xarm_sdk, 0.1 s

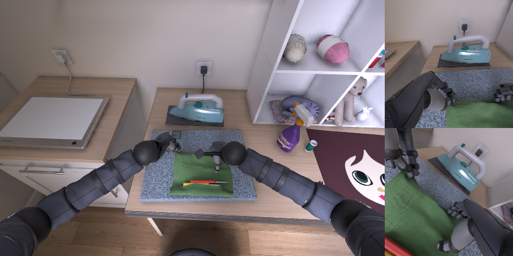R 506 -94 781, -8 5 -100, 100 6 -8, 72, tips 15 4 124, 21 90 125, 4 91 125, -13 91 122, -27 90 109. L 541 61 824, 12 -49 -87, -95 -30 4, 0, tips 15 -41 125, 23 -52 126, 4 -48 125, -13 -47 122, -28 -49 109. Base. Head 0 50. Camera 127 0 1448, 64 0 -77, 0 -100 0
right.set_servo_cartesian([505.9, -94.5, 781.2, -175.7, -3.1, 93.2])
right.set_gripper_position(638)
right.move_thumb(14.8, 3.5, 124.4)
right.move_index(20.9, 90.5, 125.4)
right.move_middle(4.3, 90.8, 125.2)
right.move_ring(-12.8, 90.6, 122.0)
right.move_little(-27.2, 89.7, 108.9)
left.set_servo_cartesian([540.5, 60.7, 823.9, 177.5, -29.8, -71.6])
left.set_gripper_position(0)
left.move_thumb(15.3, -41.3, 124.7)
left.move_index(22.6, -51.6, 126.1)
left.move_middle(4.2, -47.9, 125.2)
left.move_ring(-12.8, -47.5, 122.0)
left.move_little(-27.7, -49.1, 109.5)
base.move(0.0, 0.0, 0.0)
head.move(0.0, 50.1)

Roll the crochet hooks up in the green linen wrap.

right.set_servo_cartesian([502.3, -96.5, 780.0, -176.7, -3.1, 92.2])
right.set_gripper_position(712)
right.move_thumb(14.8, -1.5, 124.4)
right.move_index(20.9, 95.5, 125.4)
right.move_middle(4.3, 95.8, 125.1)
right.move_ring(-12.8, 95.6, 122.0)
right.move_little(-28.2, 96.7, 105.9)
left.set_servo_cartesian([541.2, 61.6, 823.6, 177.1, -29.7, -71.9])
left.move_thumb(16.8, -60.6, 117.0)
left.move_index(20.1, -39.1, 121.1)
left.move_middle(4.7, -43.2, 122.4)
left.move_little(-27.6, -49.2, 109.4)
base.move(-0.1, 0.0, 0.0)
head.move(0.0, 50.0)
